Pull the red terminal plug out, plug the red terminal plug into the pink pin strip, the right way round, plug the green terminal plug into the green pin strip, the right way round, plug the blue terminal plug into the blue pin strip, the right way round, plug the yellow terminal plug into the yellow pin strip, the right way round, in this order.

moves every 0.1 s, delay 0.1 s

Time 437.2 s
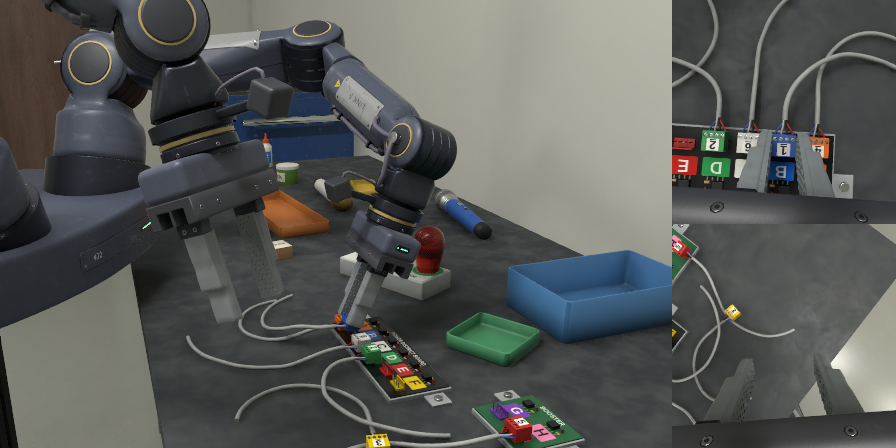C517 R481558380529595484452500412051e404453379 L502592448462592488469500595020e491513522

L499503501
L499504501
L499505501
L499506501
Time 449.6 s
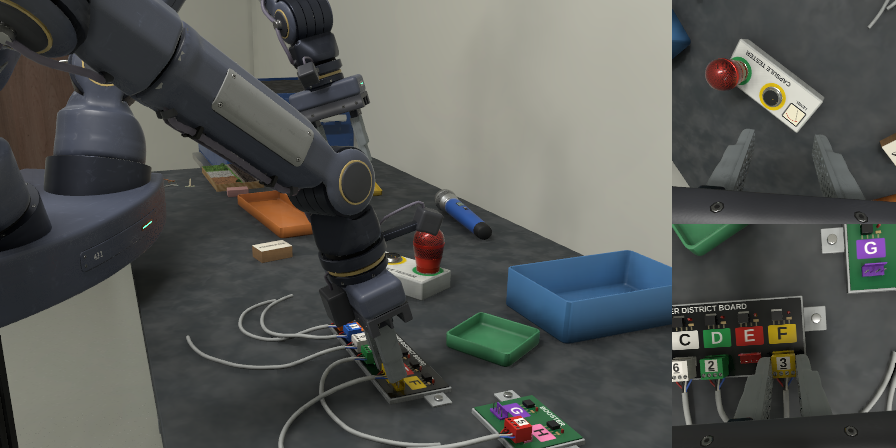C517 R514594418529595511534500406020e446492374 L504555511529596495408529526050e446454563

R498505500
R498506500
R498508500e502510498
R498510500e503511498
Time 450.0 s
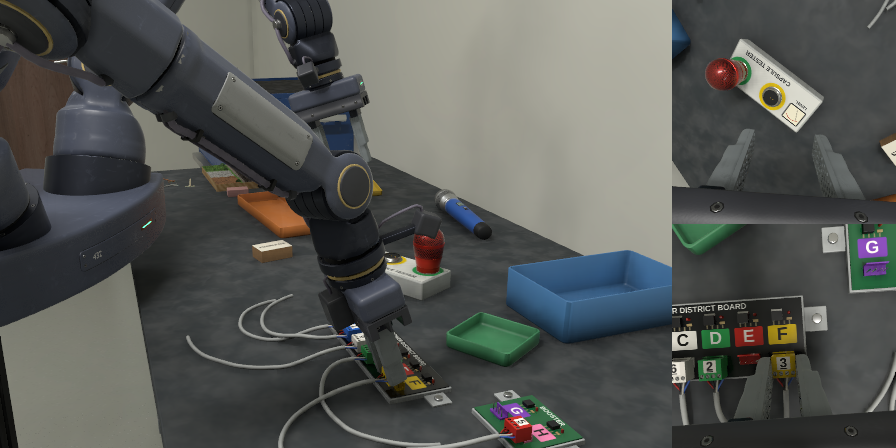C517 R514595418529595511534500406020e447492374 L504555511529596495408529525050e446454563

R498510499e503509499
R498509499e503507500
Re503505501
hold
hold
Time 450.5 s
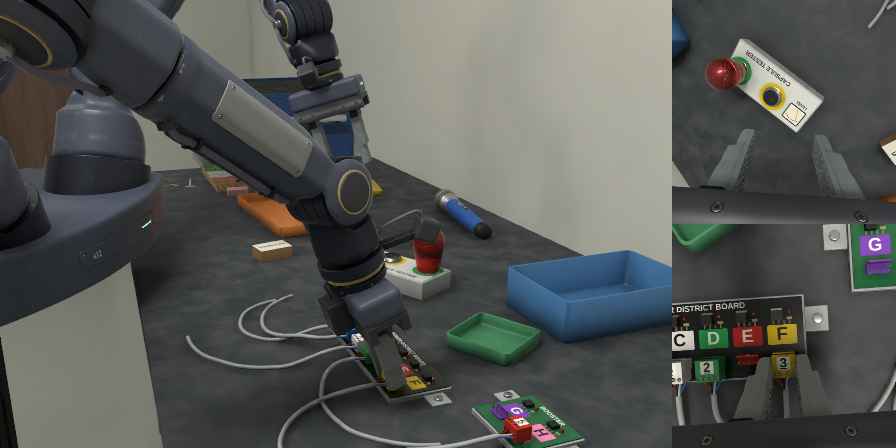C517 R514596418529595511534500406020e447494373 L504555511529596495408529525050e447454563

R498502500
R499498500
R499497500
hold
hold
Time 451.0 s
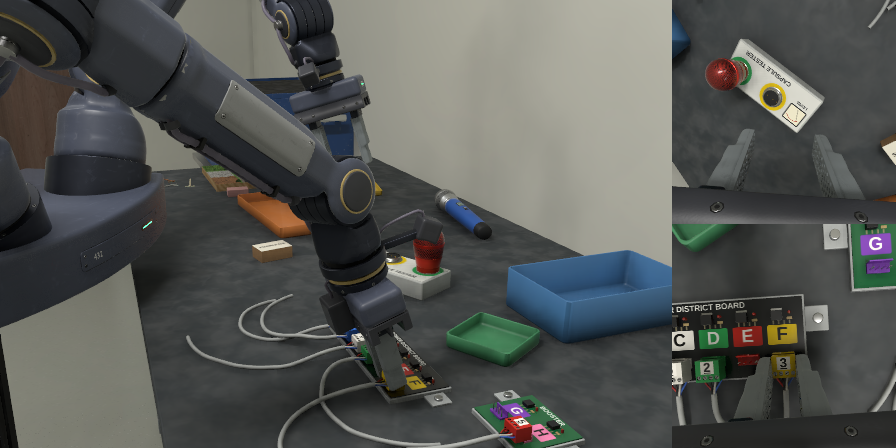C517 R514596418528595511534500406020e447494373 L504556511529596495408529526050e447454563

R499498500
R499499500500500499510
R499499500500500499503
hold
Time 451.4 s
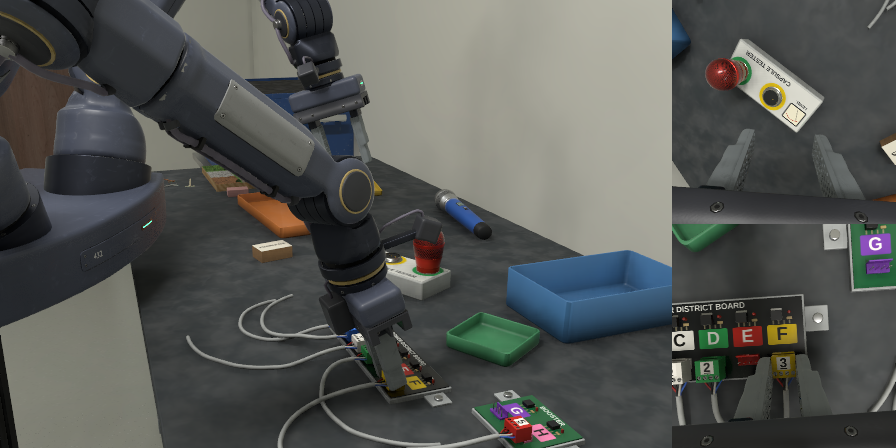C517 R514596418529595511534500406020e447494373 L504555511529596495408529526050e446454563

R499497500
R498494500
R499492500
R499490500
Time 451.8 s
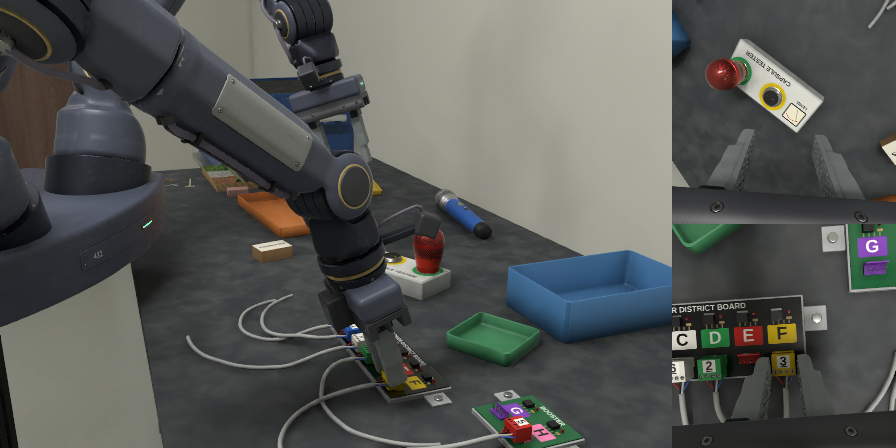C517 R514595418529595511534500406023e446493373 L504555511529596495408529526050e446454563

R499484500
R498478500500500500537
R497472499
R495467499
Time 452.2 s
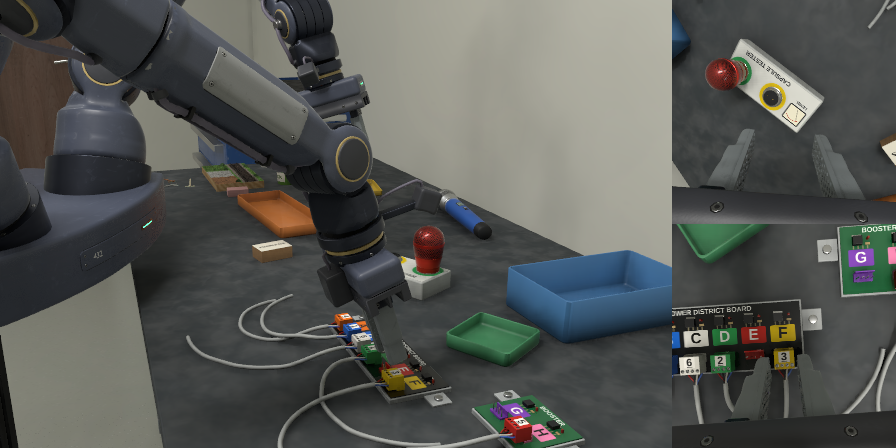C517 R514589418529595510534500406023e444489373 L504555511529596495408529526050e446454563

R491462497
R487460496
R485462496
R485465495
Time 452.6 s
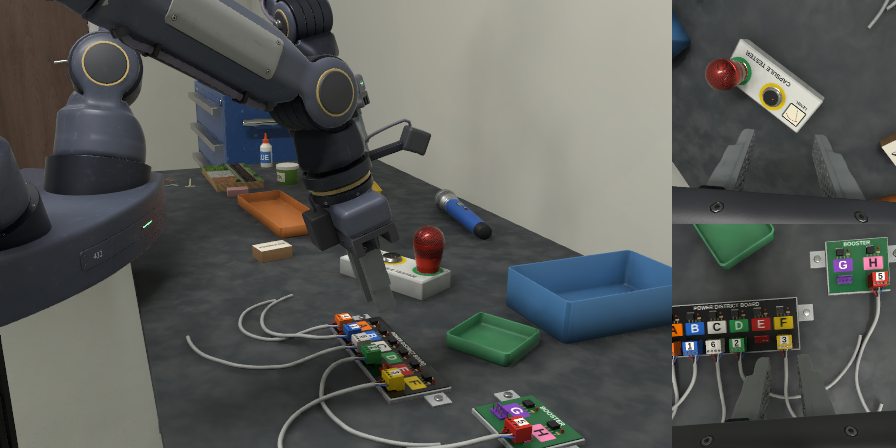C517 R510573417529595510534500406023e436479372 L504555511529596495408529526050e446454563

R486471495
R487476495
R489479496
R490484497
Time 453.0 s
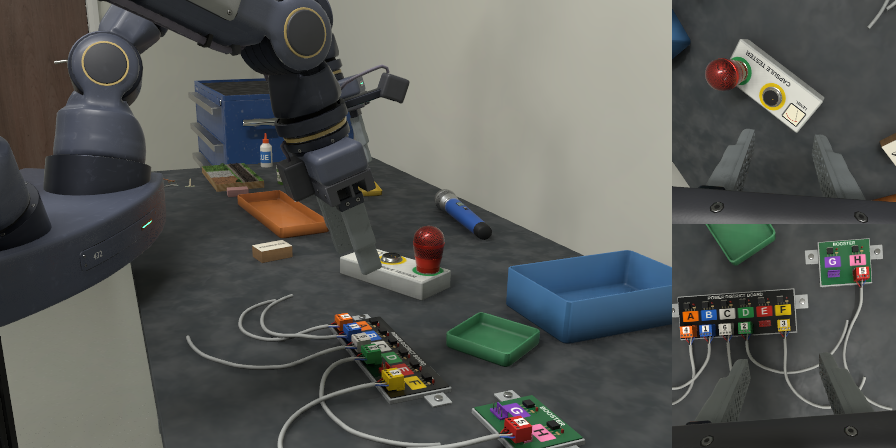C517 R504560415529595510534500406060e426471371 L504555511529596495408529526050e447454563

R494491499
hold
hold
hold
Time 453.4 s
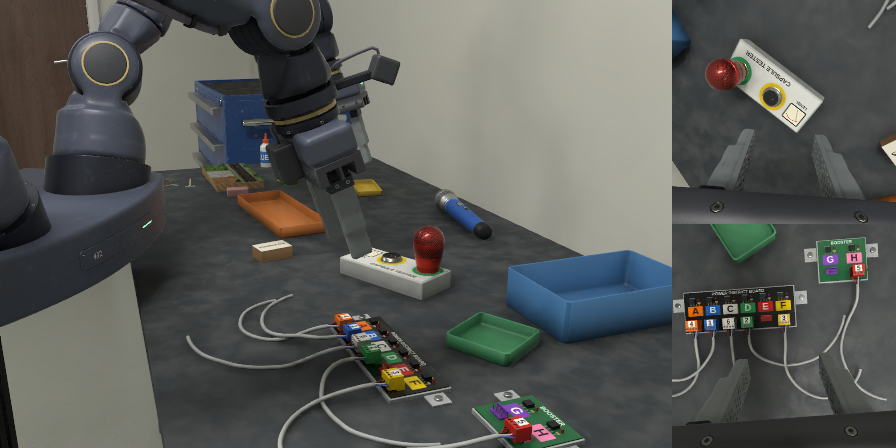C517 R502555414529595511534500406060e423468371 L504555511529596495408529526050e447454563

hold
hold
hold
hold
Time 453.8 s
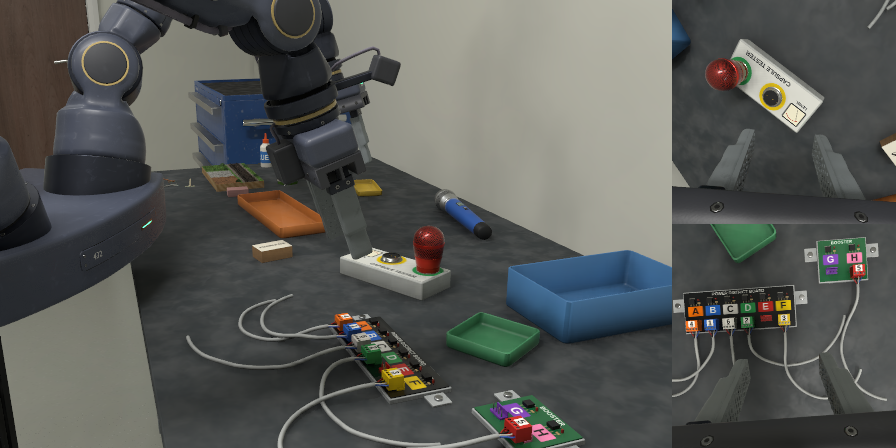C517 R502555414529595511534500406060e423468371 L504555511529596495408529526050e447454563

hold
hold
hold
hold
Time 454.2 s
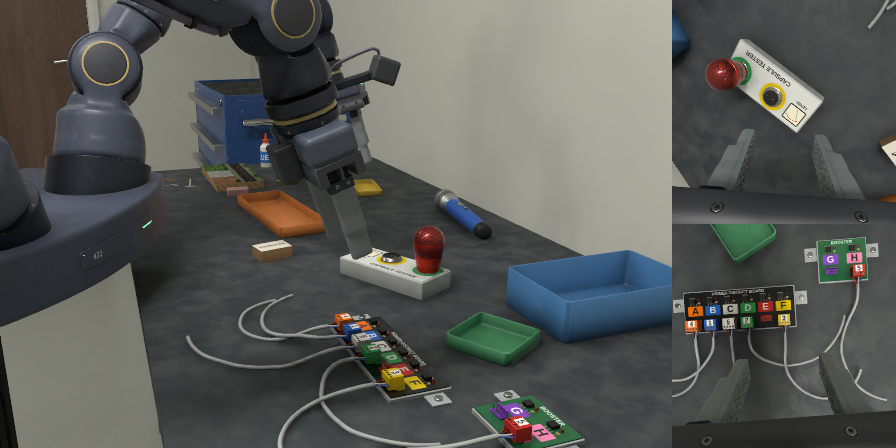C517 R502555414529595511534500406060e423468371 L504555511529596495408529526050e447454563

done
